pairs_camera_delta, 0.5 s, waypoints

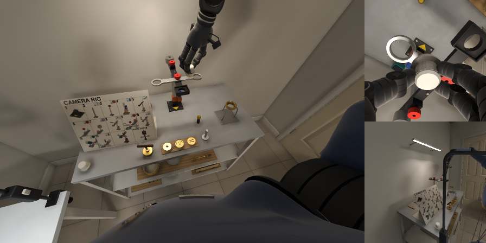R 40 -259 569, -21 45 87, -70 54 -46, 25, tips 0 -23 175, 15 25 177, -15 24 178. Base. Camera 660, 0 -62 -78

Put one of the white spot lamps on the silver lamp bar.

position x=+19 y=-8 z=+10 grip=-15 thumb thumb_x=+0 thumb_y=+23 thumb_z=-10 index index_x=+0 index_y=-17 index_z=-6 middle middle_x=+0 middle_y=-23 middle_z=-9
